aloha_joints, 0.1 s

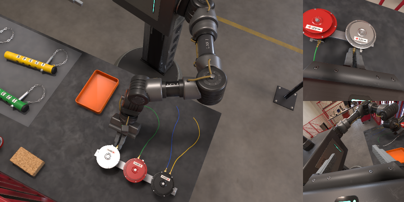R joints 84 37 -29 122 -64 42 -69, 355 -78 341, -31 88 -37, 95 26 -17, 110. L joints 100 41 -105 101 -66 -34 -20, 671 322 31, 65 15 -74, 22 -97 0, 7. Torso joints 618. Base. Camera 841 526 1017, -38 -20 -90, -61 79 8
[1.749, 0.709, -1.835, 1.771, -1.161, -0.599, -0.355, 0.06, 1.460, 0.638, -0.507, 2.136, -1.120, 0.727, -1.198, 1.00, 0.618, 0.000, 0.000, 0.000]

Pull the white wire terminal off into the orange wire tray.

[1.758, 0.716, -1.834, 1.824, -1.199, -0.603, -0.302, 0.00, 1.461, 0.639, -0.502, 2.143, -1.117, 0.727, -1.190, 1.00, 0.618, 0.000, 0.000, 0.001]
